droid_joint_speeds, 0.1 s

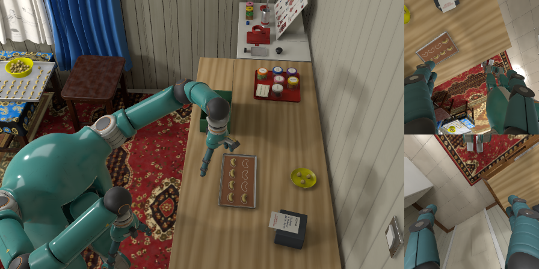R joints 111 44 -55 86 107 -114 -17, 434 -70 400, 0 0 -100, 0 100 0, 126, tips 0 -75 146, 12 74 147, -12 74 147. L joints 112 81 -68 85 -70 115 -56, 442 351 421, 0 0 -100, 0 -100 0, 126, tips 0 75 145, 12 -74 147, -12 -74 147. Torso joints 477. Base. Camera 1026 -472 1573, -43 55 -71, 79 62 0

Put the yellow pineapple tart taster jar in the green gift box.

[0.01, -0.01, 0.00, 0.00, 0.00, 0.00, 0.02, 0.00, 0.000, 0.000, 0.000, 0.000, 0.000, 0.000, 0.000, 0.000, 0.000, -0.01, 0.02, 0.00, 0.01, 0.00, 0.00, -0.01, 0.00, 0.000, 0.000, 0.000, 0.000, 0.000, 0.000, 0.000, 0.000, 0.000, 0.000, -0.045, 0.110, -0.02]
